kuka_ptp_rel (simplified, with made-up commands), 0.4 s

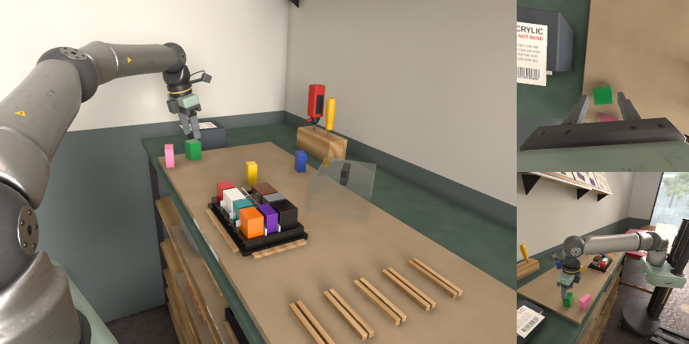R joints -60 72 -67 42 55 78 31, 619 460 103, 20 -3 -98, -13 -99 0, 54. Torso joints 514. Base. Camera 37 -386 401, 66 64 -39, 70 -71 1

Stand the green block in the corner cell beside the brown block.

PTP_REL {A1 0.07, A2 0.62, A3 0.43, A4 0.09, A5 0.05, A6 -0.77, A7 0.06}
